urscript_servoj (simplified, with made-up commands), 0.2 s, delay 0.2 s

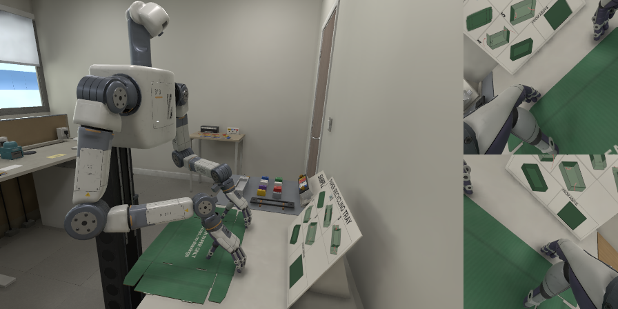R joints -6 17 -29 106 -1 -69 29, 400 -131 23, -16 -1 -99, 98 8 -17, 96, tips 15 -9 124, 21 103 125, 2 105 125, -12 104 122, -28 102 103. L joints -6 20 -33 109 -2 -69 32, 385 117 30, -15 2 -99, -98 12 15, 96, tips 15 12 123, 21 -105 124, 4 -100 127, -13 -107 122, -28 -104 102. Torso joints 864. Base. Camera 558 -808 588, -20 94 -26, 98 21 3
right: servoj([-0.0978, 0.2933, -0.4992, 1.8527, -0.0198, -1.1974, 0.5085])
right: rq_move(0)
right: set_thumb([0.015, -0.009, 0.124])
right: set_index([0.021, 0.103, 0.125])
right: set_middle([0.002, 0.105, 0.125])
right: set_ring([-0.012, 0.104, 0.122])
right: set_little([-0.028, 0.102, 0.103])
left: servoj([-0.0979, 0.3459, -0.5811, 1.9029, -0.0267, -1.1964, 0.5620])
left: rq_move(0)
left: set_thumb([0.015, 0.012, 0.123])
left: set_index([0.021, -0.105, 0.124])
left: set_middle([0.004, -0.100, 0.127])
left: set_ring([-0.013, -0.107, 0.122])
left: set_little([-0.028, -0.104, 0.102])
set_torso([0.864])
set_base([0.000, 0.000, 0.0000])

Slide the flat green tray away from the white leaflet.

right: servoj([0.0554, 0.2119, -0.5661, 1.7495, 0.0421, -1.3628, 0.4862])
right: rq_move(145)
right: set_thumb([0.016, 0.029, 0.126])
right: set_index([0.020, 0.082, 0.128])
right: set_middle([0.004, 0.091, 0.126])
right: set_ring([-0.012, 0.097, 0.122])
right: set_little([-0.028, 0.097, 0.106])
left: servoj([-0.2456, 0.3321, -0.6970, 2.0826, -0.2043, -1.2177, 0.5872])
left: set_middle([0.004, -0.105, 0.126])
set_base([0.000, 0.000, 0.0002])
